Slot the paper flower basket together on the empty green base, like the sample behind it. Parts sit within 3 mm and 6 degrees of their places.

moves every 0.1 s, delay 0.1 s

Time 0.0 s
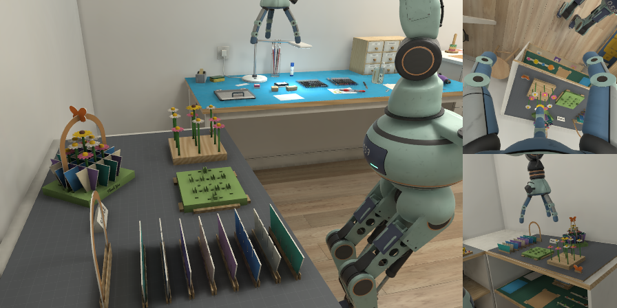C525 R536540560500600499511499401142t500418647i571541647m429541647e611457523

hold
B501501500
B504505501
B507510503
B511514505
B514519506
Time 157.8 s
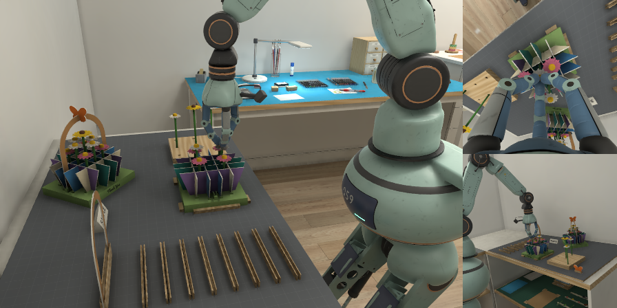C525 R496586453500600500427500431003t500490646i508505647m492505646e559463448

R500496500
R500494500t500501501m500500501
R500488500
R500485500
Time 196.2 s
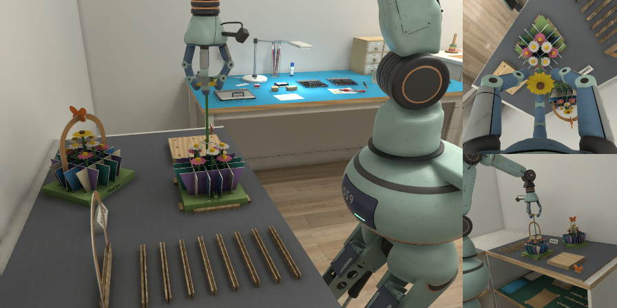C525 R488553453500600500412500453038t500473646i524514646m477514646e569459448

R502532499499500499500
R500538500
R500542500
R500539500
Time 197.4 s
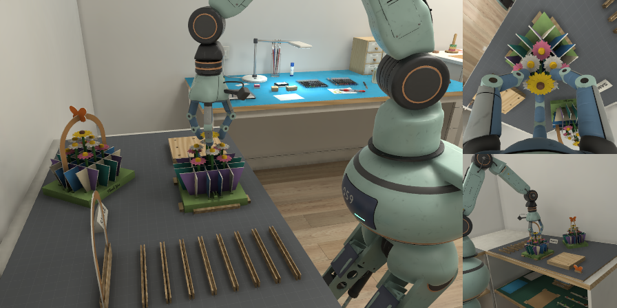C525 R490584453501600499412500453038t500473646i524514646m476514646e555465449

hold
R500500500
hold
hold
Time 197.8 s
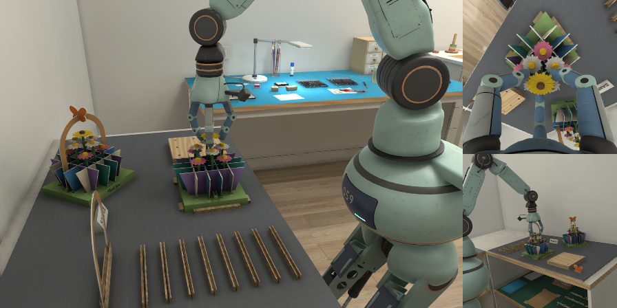C525 R490584453501600499412500453038t500473646i524514646m476514646e555465449

Rt500495500i504503500m495503500
hold
Ri504502500m496502500
hold
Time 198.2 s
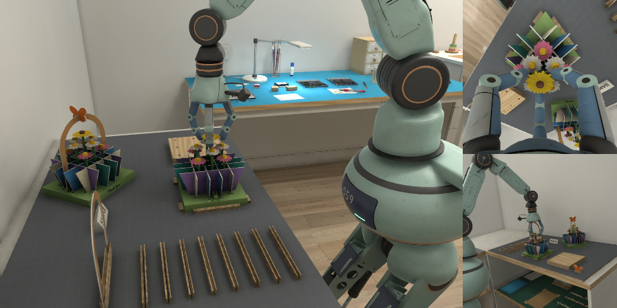C525 R490584453501600499412500453045t500469646i526515646m473515646e555465449

hold
hold
R498500497
R497500495
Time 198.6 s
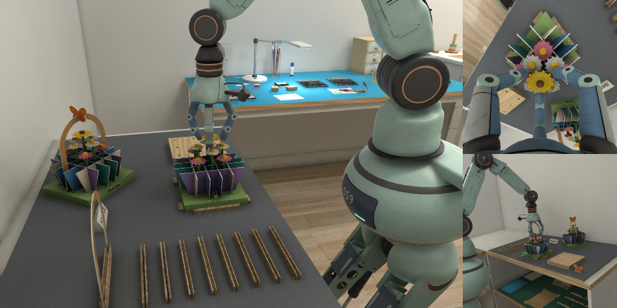C525 R490584453501600499412500453049t500468646i528516646m472516646e555465449

R497500494
R497500495
R498500496
R498500497
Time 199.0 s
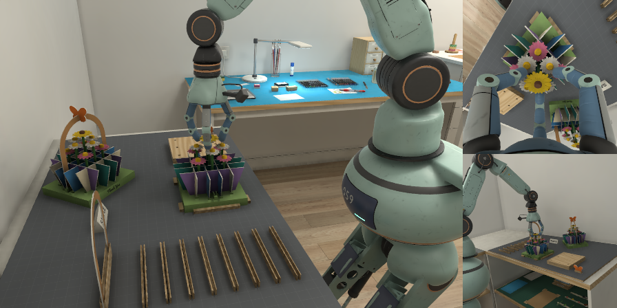C525 R489584451501600499412500453049t500468646i528516646m472516646e554466448

hold
hold
hold
R500498500t500491500i508505500m492505500
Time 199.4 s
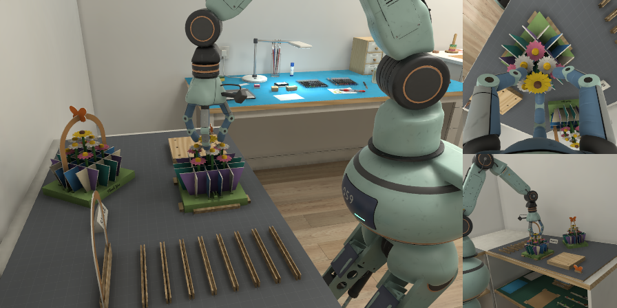C525 R488584450501600499412500453049t500468646i528516646m472516646e554466448

R500497500
R500495500
R500493500t500497500
R500488500
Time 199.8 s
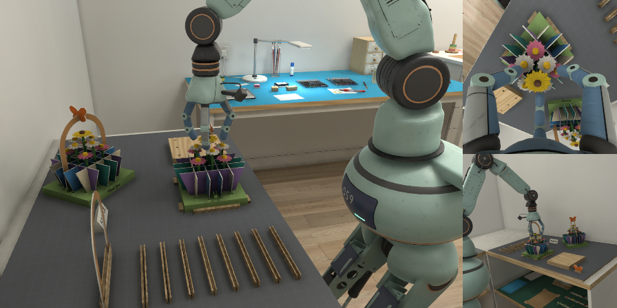C525 R488583450501600499412500453065t500459646i535520646m465520647e555465448

R500484500
R501488500
hold
hold
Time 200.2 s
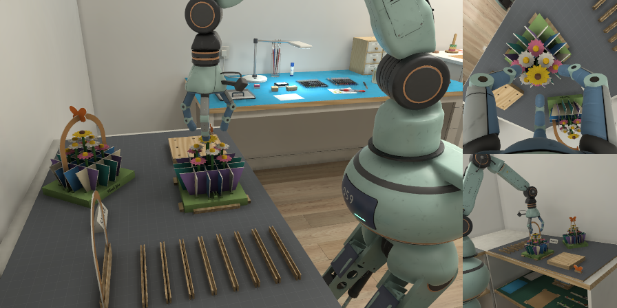C525 R488578450501600499412500453067t500459646i536521646m464521646e558464448

hold
R496495493t500512500i490494500m510494500
R491490484500501500500
R484488472500503500500t500512500i490494500m510494500
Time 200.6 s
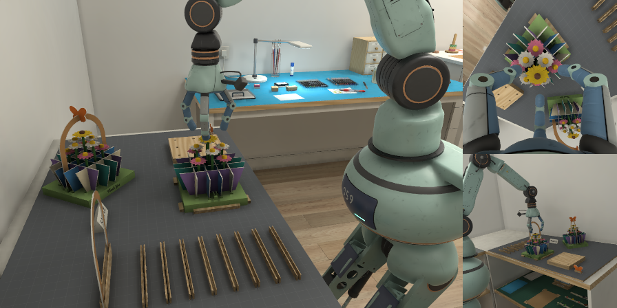C525 R488577449501600499412500453063t500461647i535520646m465520647e558464447

R479488462500504500500t500512500i490494500m510494500
R476489456500504501500t500512500i490494500m510494500
R475492454500505501500t500510500i490494500m510494500
R474493454500505500500t500503499i496498498m505498498
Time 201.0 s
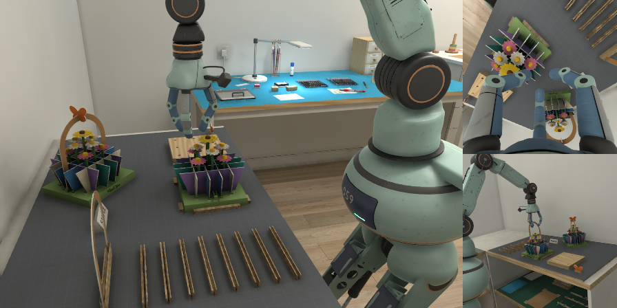C525 R479572434501600499409500457032t500478647i522512647m478512647e554466443

R474493454500504500500t500502500i496498500m504498500
R474495453499505501500t500503499i497498499m503498499
R474496452499505501500i496498499m503498499
R474497453500505501500t500501500i499500500m501499500
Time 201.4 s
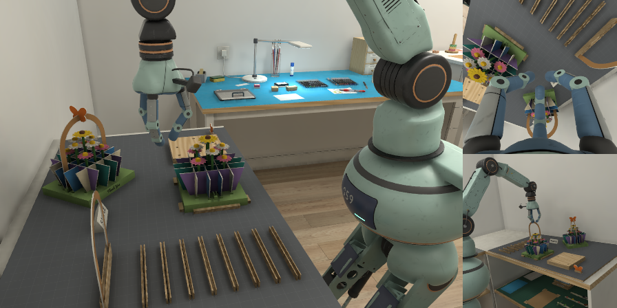C525 R467569414501600500406501465020t500483646i516509646m485509646e544474435

R474498453500505501500t500502499i498499499m503498499
R474500453499505500500t500500501i500500501m501500500
R475502453499504500500t500502499i498498499m502499499
R477505458500504501500t500498501i501500501m498501501
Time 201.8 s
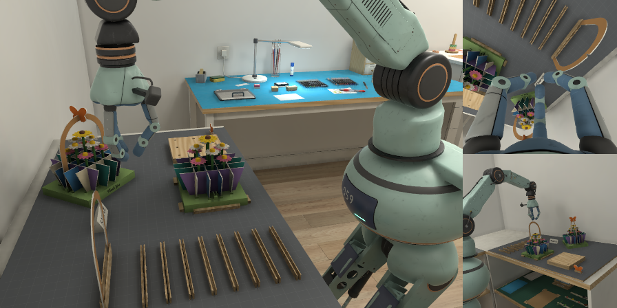C525 R455568393501600500404501472014t500485646i514508645m487507645e533487424

R480508464500504501500
R486510475
R492510486499501501500
R496506494
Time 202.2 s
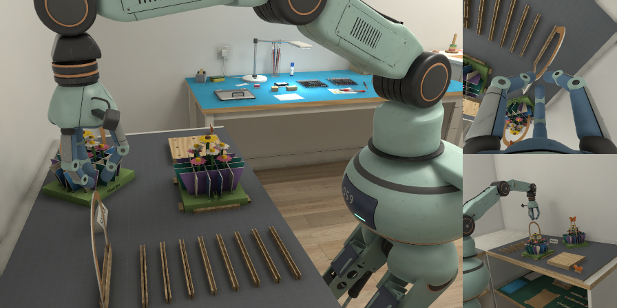C525 R446571378501600501403501477017t500483646i514508646m486508646e525506414

hold
hold
hold
hold
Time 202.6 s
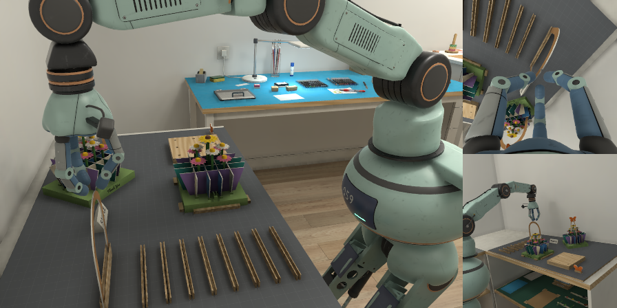C525 R445573376500600500403500477017t500483646i514508646m486508646e524508413

R500507500
R500514500
R500515499
R500512500500499500500
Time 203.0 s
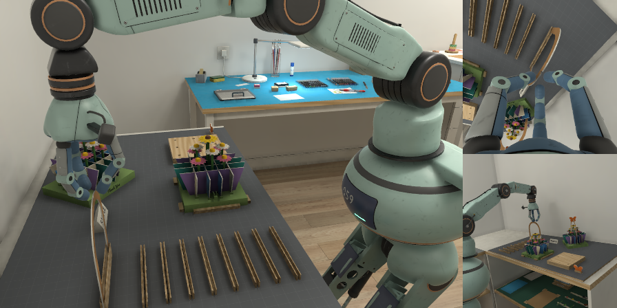C525 R445576376500600500403500477017t500483646i514508646m486508646e524508413

R500506500
hold
hold
Rt500505500i496498500m504498500
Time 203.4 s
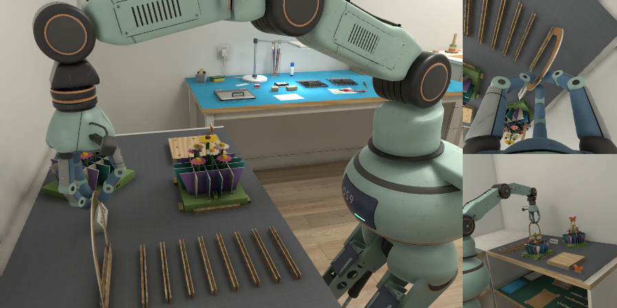C525 R445579376500600500403500476017t500483646i514508646m486508646e523508413

hold
Rt500505500i496498500
Rt500505500i496498500m504498500
Rt500505500i496498500m504498500
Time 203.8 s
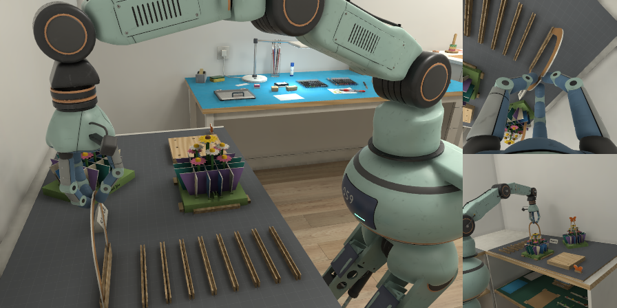C525 R445579376500600500403500476009t500488646i511506646m489507646e523508413

Rt500505500i496497500m504498500
Rt500499500i495497500m500499500
Ri495496499
Rt500508496i493495495m507495496
